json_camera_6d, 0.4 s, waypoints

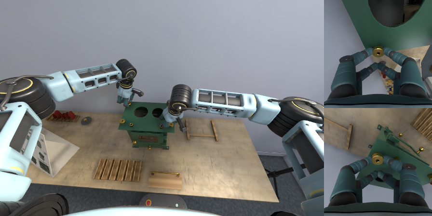R 36 64 576, -11 44 89, -90 33 -28, 17, tips 18 -17 130, 19 16 130, -19 4 126, -19 -5 126. L -204 -35 659, -25 56 79, -29 74 -61, 17, tips 20 17 129, 19 -17 130, -19 -5 126, -19 5 126. Base. Camera 783, 0 -64 -77
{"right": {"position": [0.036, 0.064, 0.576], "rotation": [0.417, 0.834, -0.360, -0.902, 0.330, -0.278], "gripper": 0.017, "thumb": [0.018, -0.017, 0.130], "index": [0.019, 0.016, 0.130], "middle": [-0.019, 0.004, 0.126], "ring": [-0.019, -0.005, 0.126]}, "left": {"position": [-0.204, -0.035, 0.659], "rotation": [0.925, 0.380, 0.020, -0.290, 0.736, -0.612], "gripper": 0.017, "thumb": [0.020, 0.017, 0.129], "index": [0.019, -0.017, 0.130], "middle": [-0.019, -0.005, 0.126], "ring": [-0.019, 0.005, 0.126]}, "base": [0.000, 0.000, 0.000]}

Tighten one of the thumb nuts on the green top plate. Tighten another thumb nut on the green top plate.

{"right": {"position": [0.037, 0.064, 0.576], "rotation": [0.403, 0.839, -0.365, -0.909, 0.320, -0.269], "gripper": 0.002, "thumb": [0.019, 0.011, 0.116], "index": [0.017, -0.025, 0.102], "middle": [-0.019, -0.022, 0.107], "ring": [-0.019, 0.022, 0.107]}, "left": {"position": [-0.205, -0.035, 0.659], "rotation": [0.922, 0.388, 0.013, -0.300, 0.733, -0.611], "gripper": 0.001, "thumb": [0.018, 0.005, 0.125], "index": [0.020, 0.005, 0.118], "middle": [-0.019, 0.009, 0.118], "ring": [-0.019, -0.009, 0.118]}, "base": [0.000, 0.000, 0.000]}
